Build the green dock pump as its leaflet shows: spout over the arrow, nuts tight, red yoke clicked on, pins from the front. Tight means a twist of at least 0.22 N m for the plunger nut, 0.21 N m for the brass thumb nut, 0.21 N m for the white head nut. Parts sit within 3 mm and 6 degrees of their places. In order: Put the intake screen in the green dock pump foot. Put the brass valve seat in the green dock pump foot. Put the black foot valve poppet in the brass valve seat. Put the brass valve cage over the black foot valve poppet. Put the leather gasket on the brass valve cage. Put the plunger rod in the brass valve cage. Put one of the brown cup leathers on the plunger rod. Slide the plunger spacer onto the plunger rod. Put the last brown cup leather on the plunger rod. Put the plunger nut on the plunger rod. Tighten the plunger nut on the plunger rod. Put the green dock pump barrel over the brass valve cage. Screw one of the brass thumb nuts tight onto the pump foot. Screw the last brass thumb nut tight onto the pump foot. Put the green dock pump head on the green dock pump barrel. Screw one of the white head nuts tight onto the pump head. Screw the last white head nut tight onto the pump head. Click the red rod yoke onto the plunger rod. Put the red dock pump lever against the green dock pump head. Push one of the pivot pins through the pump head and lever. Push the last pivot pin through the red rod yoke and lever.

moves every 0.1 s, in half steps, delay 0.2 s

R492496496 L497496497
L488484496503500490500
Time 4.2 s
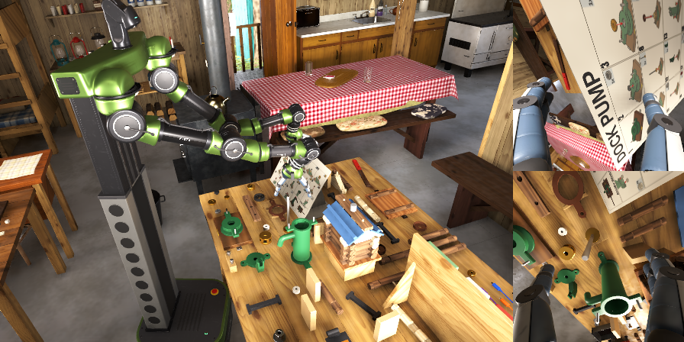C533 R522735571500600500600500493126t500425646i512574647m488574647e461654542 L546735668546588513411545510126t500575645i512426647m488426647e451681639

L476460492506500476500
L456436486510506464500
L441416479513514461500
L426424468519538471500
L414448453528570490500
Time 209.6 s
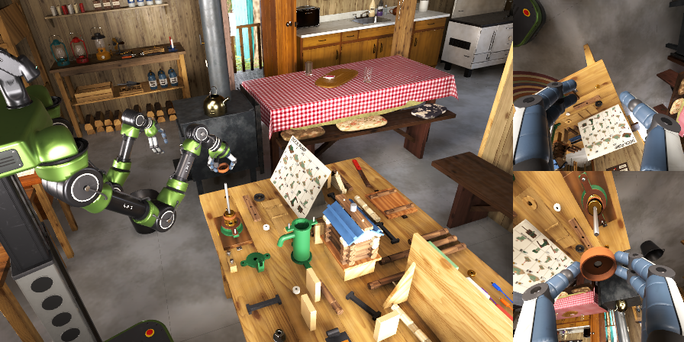C533 R447703579500593537400498504046t500467646i512531647m488530647e391703504 L368702639525596516519479596062t500540645i512461646m488461647e317719571

R499572496501500502500
R499560496
R499548496
R499536498
R499530498
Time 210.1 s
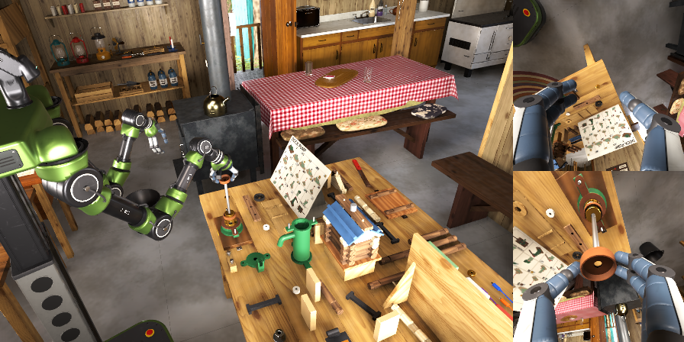C533 R447717579497593537400496504046t500467646i512531647m488530647e388708498 L368702639525596516519479596062t500540645i512461646m488461647e317719571

R499526498
R499524496
hold
Rt500503500i500497500
Rt500505499i500496499m500497499
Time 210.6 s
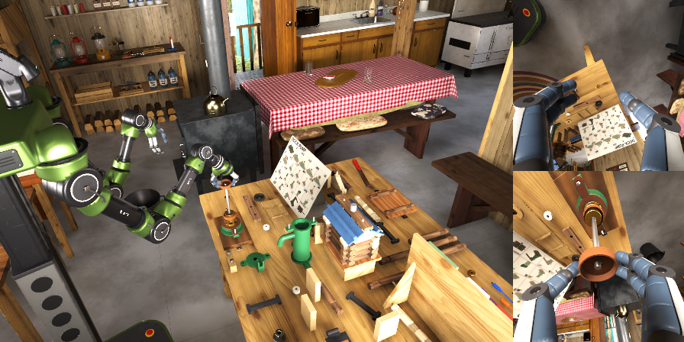C533 R447723579497593537400496504047t500467646i512531647m488530647e387710496 L368702639525596516519479596062t500540645i512461646m488461647e317719571

Rt500507499i500494499m500496499
Rt500509498i500493499m500495499
Rt500510498i500492499m500493499
R499504498t500512497i500490498m500492498
R499528498t500513497i500489498m500491498
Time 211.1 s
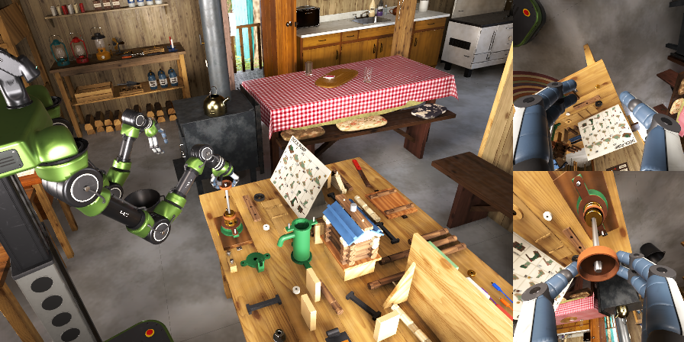C533 R447724579497593537400496504049t500466646i512533647m488532647e387710496 L368702639525596516519479596062t500540645i512461646m488461647e317719571

R499560498
R499588496
R499604496
R499612496
R499612498
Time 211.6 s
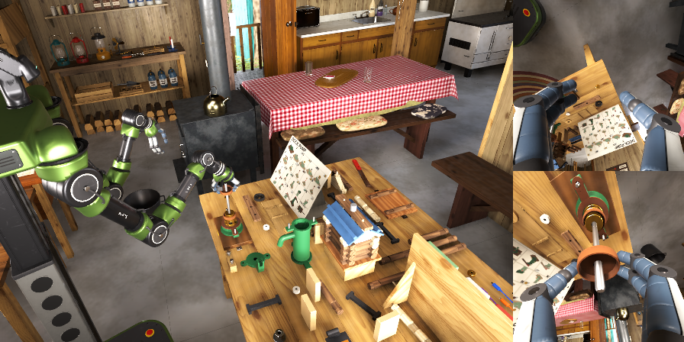C533 R447735579497593537400496504051t500465646i512534647m488532647e384712493 L368702639525596516519479596062t500540645i512461646m488461647e317719571

R497604499
R497590499
R497572497
R499554496
R499540496
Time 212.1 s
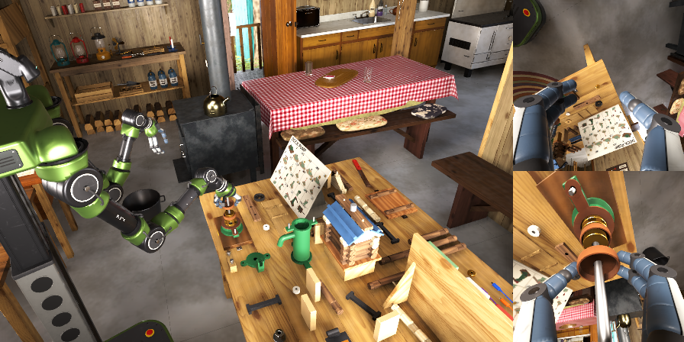C533 R447753579497593537400496504051t500465646i512534647m488532647e382714490 L368702639525596516519479596062t500540645i512461646m488461647e317719571

R499530496
R499518498
hold
R499502498
hold
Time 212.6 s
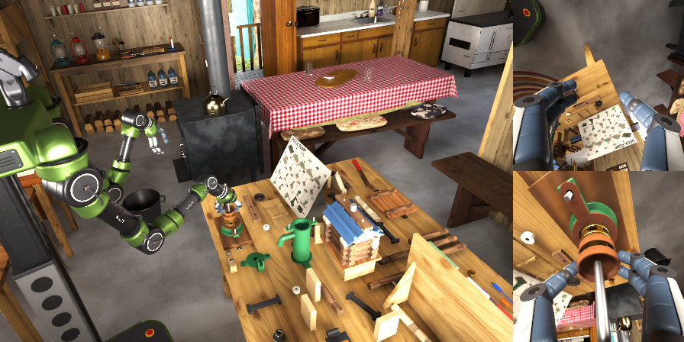C533 R447760579497593537400496504051t500465646i512534647m488532647e381715488 L368702639525596516519479596062t500540645i512461646m488461647e317719571

hold
Rt500507499i500494499m500495499
Rt500501500i500499500m500499500
Rt500498500i500501500m500501500
Rt500497500i500503500m500503500
Rt500497500i500504500m500504500
Rt500493500i500508500m500509500
Rt500490500i500511500m500512500
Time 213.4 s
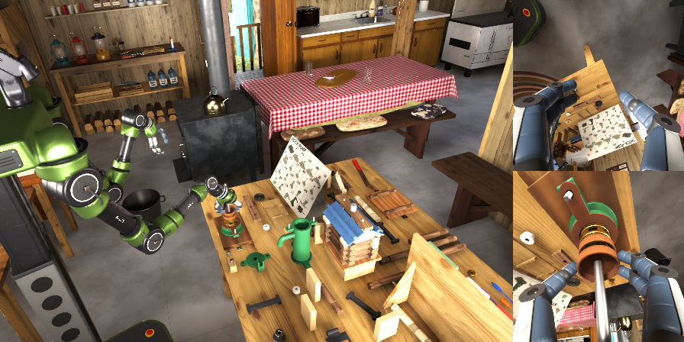C533 R447761579497593537400496504055t500462646i512536647m488534647e381715488 L368702639525596516519479596062t500540645i512461646m488461647e317719571

Ri500509499
Ri500505499
hold
hold
hold
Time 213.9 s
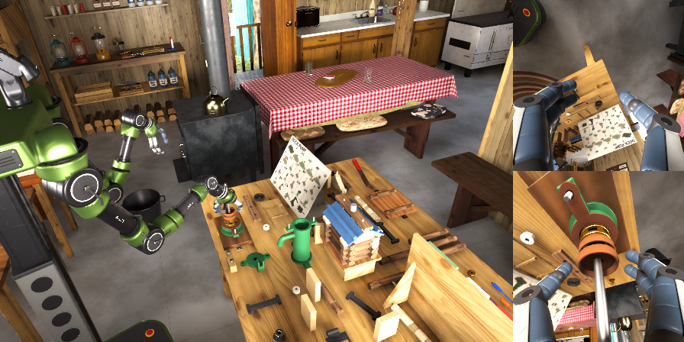C533 R447761579497593537400496504077t500452646i512547647m488546647e381715488 L368702639525596516519479596062t500540645i512461646m488461647e317719571

R498472477t500508500i500492500m500492500
R497446456t500511500i500488500m500488500
R496420433t500511500i500488500m500488500
R498410415498504501500t500504500i500497500m500497500
R512422389496518506500t500514497i500490498m500490498
R529442365492536512500t500503499i500497499m500497499
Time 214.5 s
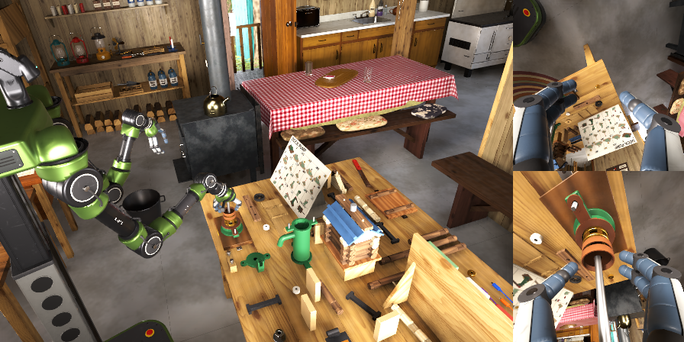C533 R447753573498593537400496504057t500462646i512536647m488536647e380716485 L368702639525596516519479596062t500540645i512461646m488461647e317719571

R547470346487556516500t500512498i500490499m500489499
R560488339485568516500t500496501i500502501m500502501
R566500333485576516500i500502501
R568504332485580512500
R567506330485582510500
